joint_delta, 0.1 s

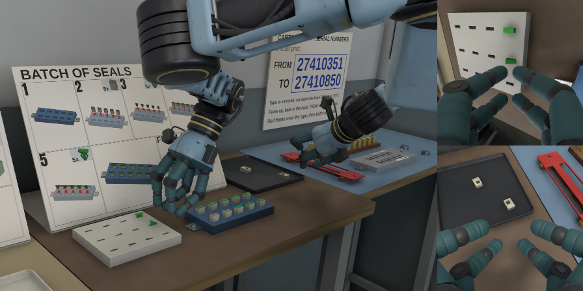R joints 22 64 -84 140 -16 -102 -152, 324 -286 88, 61 -46 -64, -60 -80 0, 37, tips 19 -26 111, 19 27 111, -19 17 131, -19 -17 131. L joints 71 9 -103 81 -120 98 -27, 445 81 57, 12 47 -87, -24 -84 -48, 4, tips 18 10 131, 19 -10 131, -19 -10 131, -19 10 131. Torso joints 783. Base. Camera 2 727 394, 46 -84 -27, -86 -50 8

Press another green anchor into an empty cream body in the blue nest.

R500500500500500500500499t500500500i500499499m500500500r500500500 L499493493491495504502501t500500500i500500500m500500500r500500500 B500500500
